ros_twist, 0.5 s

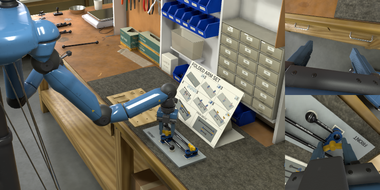R 582 -363 67, 0 0 -100, -67 74 1, 45. L 419 402 101, 51 29 -81, 0 -94 -33, 94. Base. Camera -434 -1686 1192, 48 73 -48, 83 -55 0

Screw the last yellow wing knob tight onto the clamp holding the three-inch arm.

right_twist: {linear: {x: 0.000, y: 0.000, z: -0.001}, angular: {x: 0.00, y: 0.00, z: 0.62}}
right_gripper: {position: 0.060}
left_twist: {linear: {x: 0.000, y: 0.000, z: 0.000}, angular: {x: 0.00, y: 0.00, z: 0.00}}
left_gripper: {position: 0.094}
cmd_vel: {linear: {x: 0.000, y: 0.000}, angular: {z: 0.000}}
